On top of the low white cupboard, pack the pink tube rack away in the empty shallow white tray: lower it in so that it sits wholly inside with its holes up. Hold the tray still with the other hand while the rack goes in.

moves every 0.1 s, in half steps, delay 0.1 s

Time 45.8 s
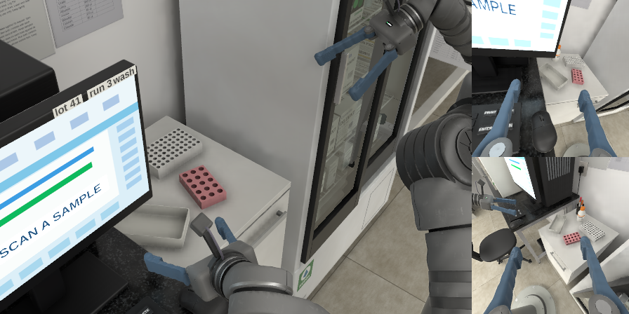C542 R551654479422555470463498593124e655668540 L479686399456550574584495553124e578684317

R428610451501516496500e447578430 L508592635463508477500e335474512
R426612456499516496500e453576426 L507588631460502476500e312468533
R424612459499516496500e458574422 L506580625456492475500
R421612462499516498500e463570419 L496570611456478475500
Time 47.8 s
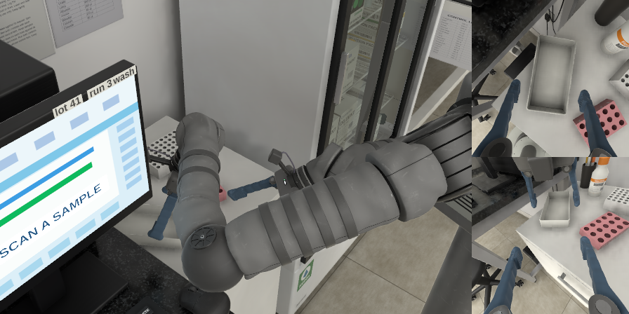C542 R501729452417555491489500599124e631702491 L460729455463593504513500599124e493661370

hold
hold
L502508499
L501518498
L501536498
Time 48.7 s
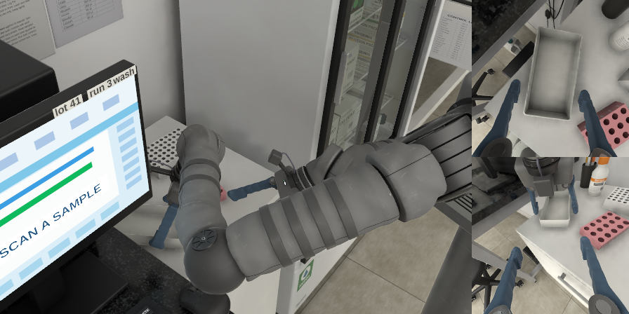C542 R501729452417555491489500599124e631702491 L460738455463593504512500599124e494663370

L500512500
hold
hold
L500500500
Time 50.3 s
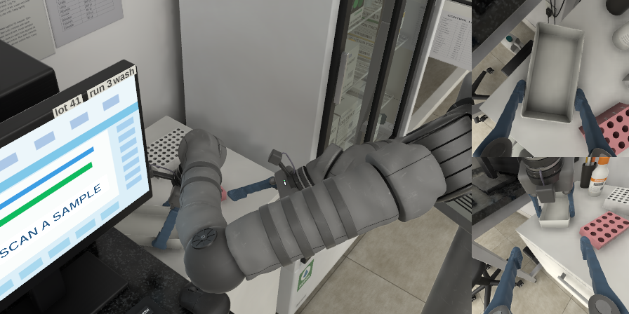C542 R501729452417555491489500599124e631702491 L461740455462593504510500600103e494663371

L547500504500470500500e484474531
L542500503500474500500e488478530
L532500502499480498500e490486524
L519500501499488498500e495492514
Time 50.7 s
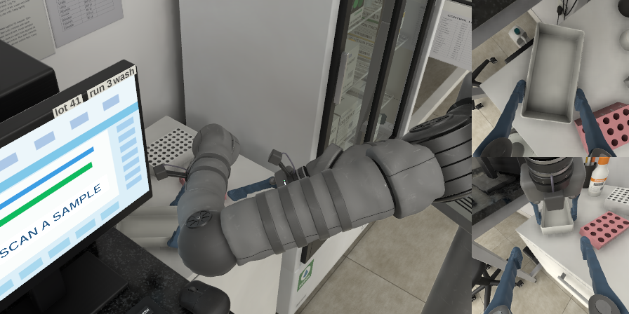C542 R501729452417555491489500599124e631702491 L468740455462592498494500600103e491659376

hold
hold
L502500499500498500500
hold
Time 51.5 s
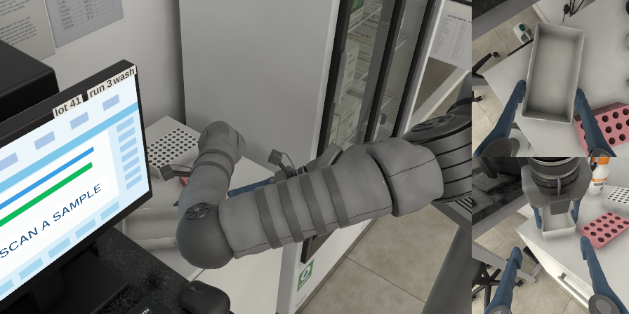C542 R501729452417555491489500599124e631702491 L471740455463593495488500599103e491658378

hold
L500498500
L500488500
L500474500
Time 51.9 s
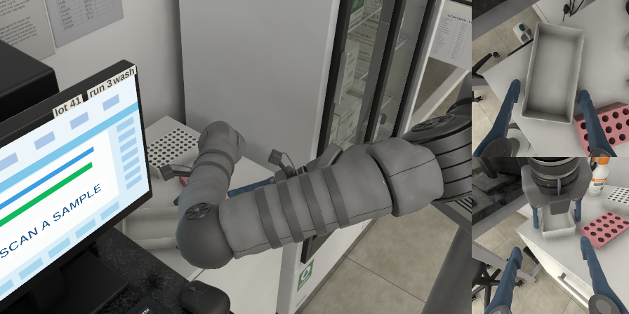C542 R501729452417555491489500599124e631702491 L471740455463593495488500599124e491658378

L501458502
L502448508500498500500
L510456535500488500500e490488540
L518470566500476500500e490494584
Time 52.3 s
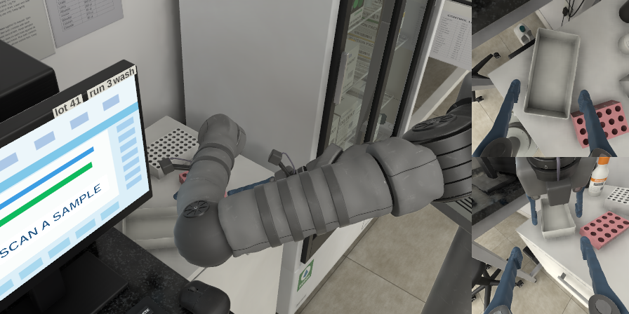C542 R501729452417555491489500599124e631702491 L471734456463593496488500599124e490655377

L529490598498464501500e495502630
L535500619499456502500e503500661
L540504628499452502500e513492675
L537504627499454502500e522480670
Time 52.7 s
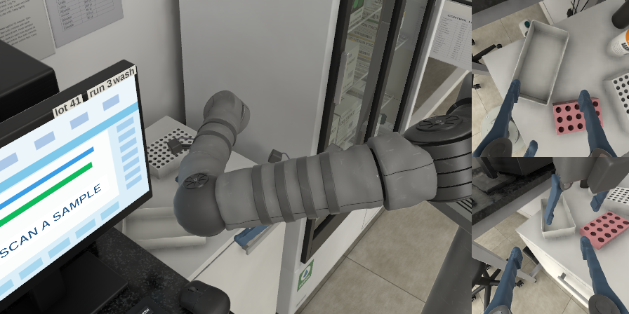C542 R501729452417555491489500599124e631703491 L474731467464593490474500597124e489655395

L528502600501462502500e525474634
L519502567501474502500e519476592
L510500535e511484547
hold
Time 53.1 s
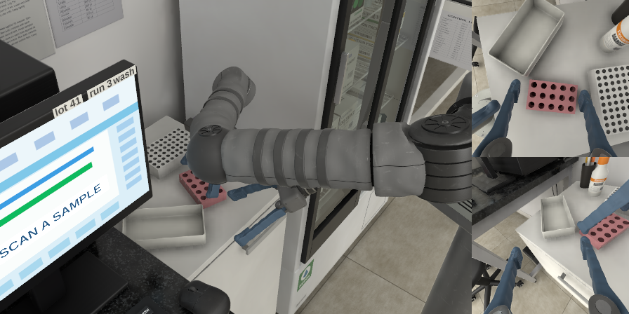C542 R501729452417555491489500599124e631703491 L480732486467592480451501587124e493652420

hold
hold
L499506498
L498512499e501498502
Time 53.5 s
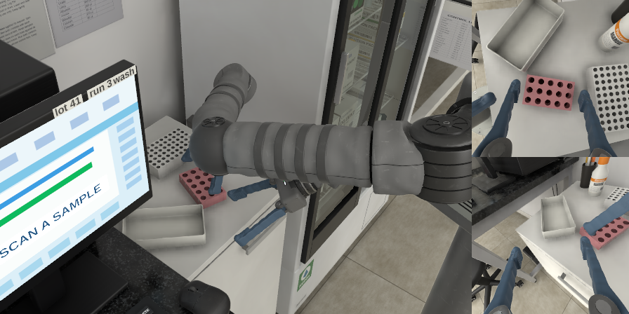C542 R501729452417555491489500599124e631702491 L480732489467592479448500585124e493651422

L498526499e502498506
L498536499e503498510
L498538499e505502509
L498532501e505502509
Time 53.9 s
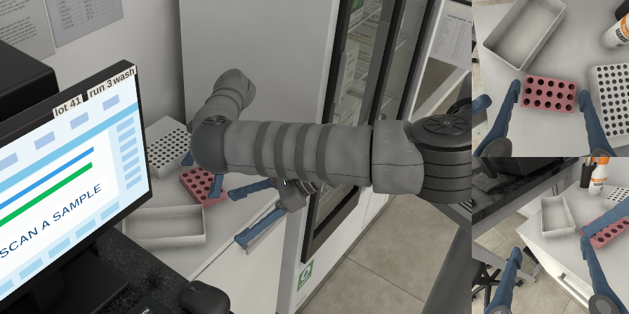C542 R501729452417555491489500599124e631702491 L480736489467592479448500585124e494650423

L500520500e502502506
hold
hold
hold
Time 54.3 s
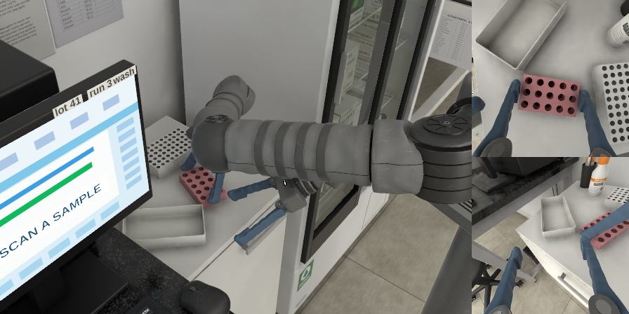C542 R501729452417555491489500599124e631702491 L480739489467592479448500585124e494651424

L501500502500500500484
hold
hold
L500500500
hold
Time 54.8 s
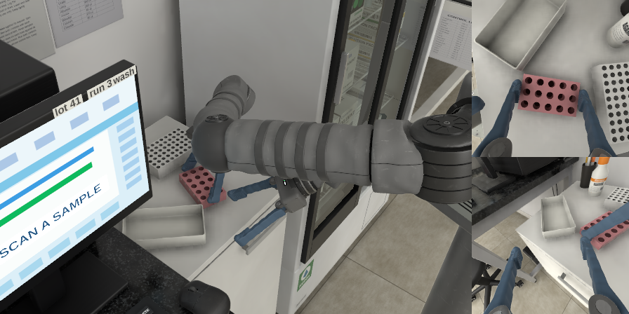C542 R501729452417555491489500599124e631702491 L480739489467592479448500585120e494651424

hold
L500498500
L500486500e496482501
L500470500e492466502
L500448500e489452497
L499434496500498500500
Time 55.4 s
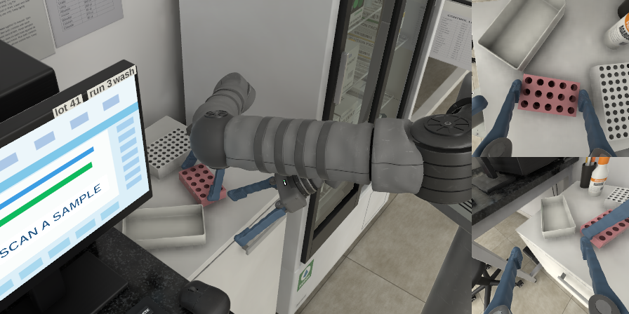C542 R501729452417555491489500599124e631702491 L480737489467592480448500585120e494649424

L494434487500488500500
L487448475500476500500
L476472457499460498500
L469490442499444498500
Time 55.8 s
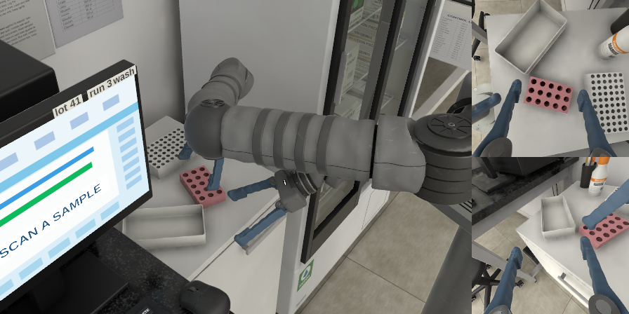C542 R501729452417555491489500599124e631702491 L479727486468592477441500581120e492641422

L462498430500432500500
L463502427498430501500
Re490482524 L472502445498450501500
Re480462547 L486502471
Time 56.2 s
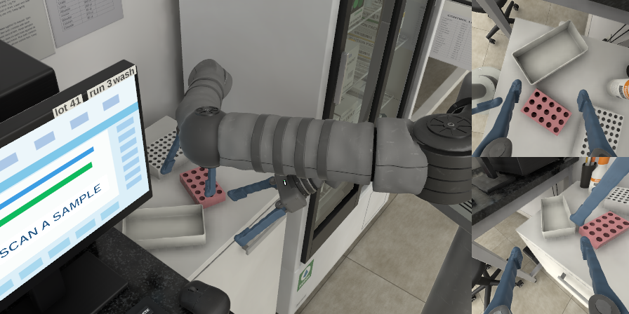C542 R501729452417555491489500599124e631702491 L473726475479592467416500554120e490642417

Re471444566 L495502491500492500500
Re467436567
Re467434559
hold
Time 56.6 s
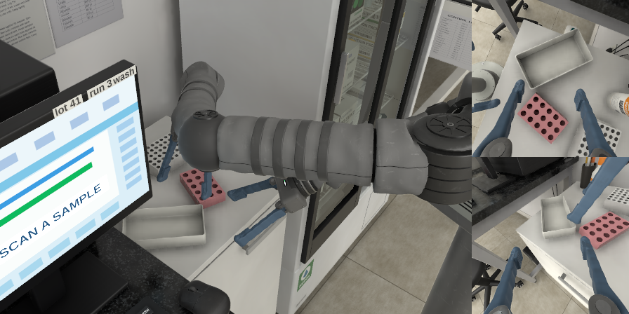C542 R501729452417555491489500599124e627695500 L472726473482592466412500548108e489642415

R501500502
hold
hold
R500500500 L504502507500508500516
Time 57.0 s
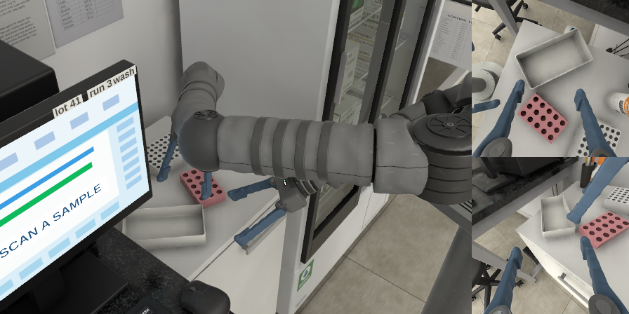C542 R501729452417555491489500599124e625690504 L472726473482592466412500548108e489642415

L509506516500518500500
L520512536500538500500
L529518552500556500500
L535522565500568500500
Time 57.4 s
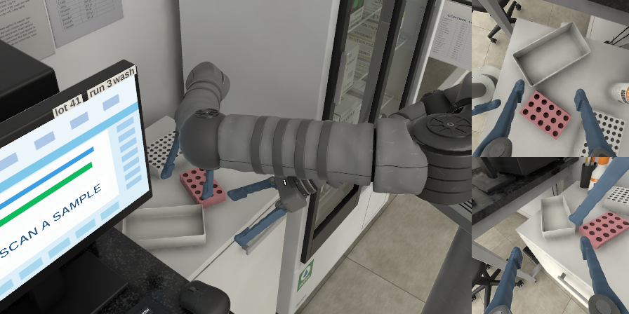C542 R501729452417555491489500599124e625690504 L473727477478592469419500559115e490642417

L535522567500570500500
L530518554500556500500
L521512538501540502500
L512506520500522500500
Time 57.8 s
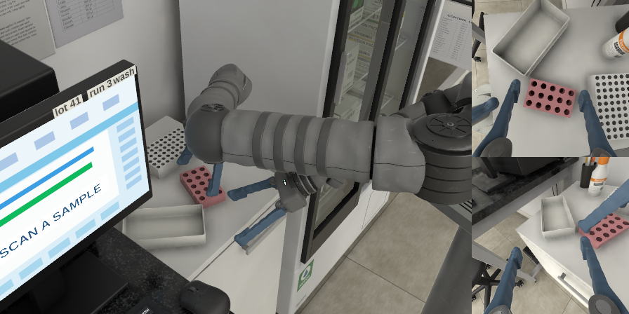C542 R501729452417555491489500599124e625690504 L479731487468592478446501584124e492643422

hold
hold
hold
L501506502
L499514502
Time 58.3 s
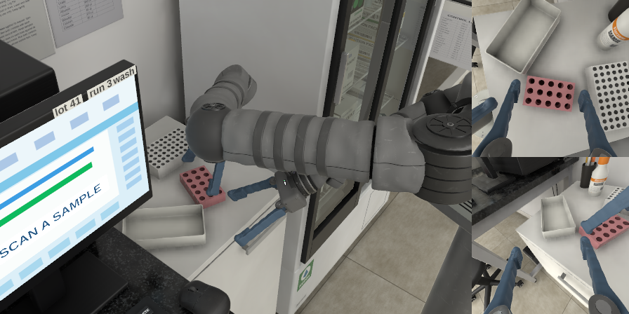C542 R501729452417555491489500599124e625690504 L480731488466592481452501588124e492643423

L499528502
L498538501
L499540498
L500534500
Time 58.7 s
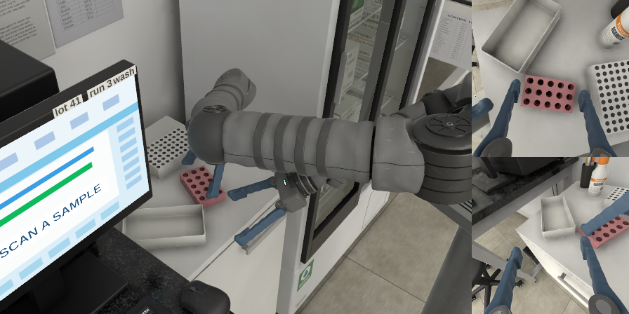C542 R501729452417555491489500599124e625690504 L480734489466592481452501588124e493646424

L500520500
L500510500
hold
hold
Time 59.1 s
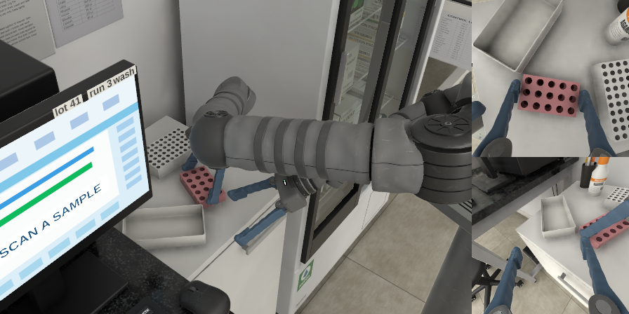C542 R501729452417555491489500599124e625690504 L480739489466592481452501588124e494648424

L500500500500500500484
hold
hold
hold
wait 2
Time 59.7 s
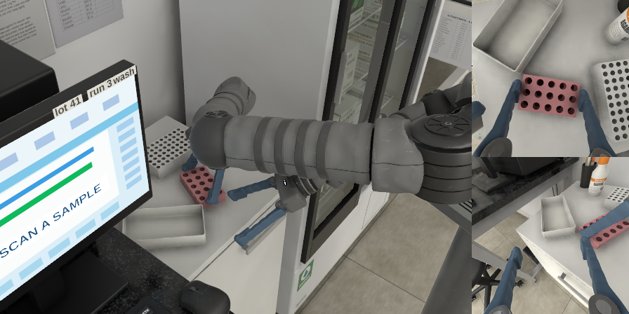C542 R501729452417555491489500599124e625690504 L480740489466592481452501588120e494648424

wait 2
L500494500
L500486500
L500470500
L500456500
L500446500
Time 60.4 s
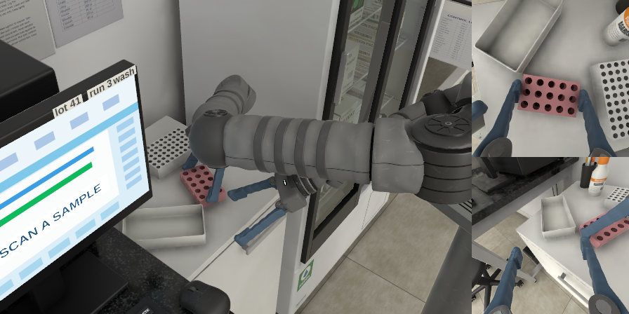C542 R501729452417555491489500599124e625690504 L480738489466592481452501588120e493647424

L500444500
L500454500
L500468500500500500500
L500482500
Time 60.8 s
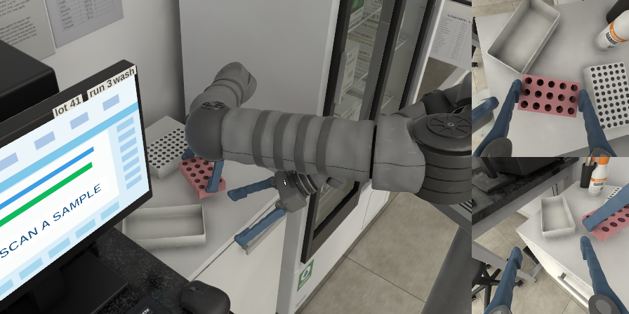C542 R501729452417555491489500599124e625690504 L480729489466592481452500588120e492642422

L500492500
hold
hold
L499500498500498500500
L496500493500494500500
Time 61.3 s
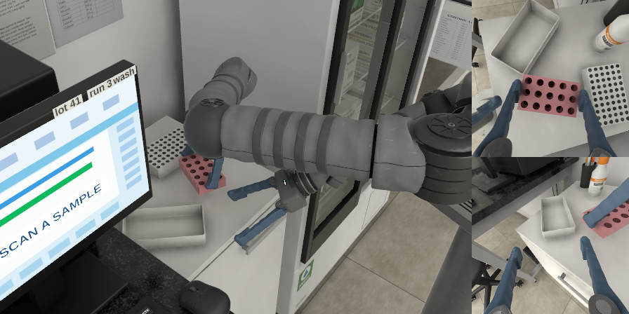C542 R501729452417555491489500599124e625690504 L480727489466592481452500588120e491641422

L491500482500482500500
L483500467500468500500
L474500451500450500500
L466502437500438500500
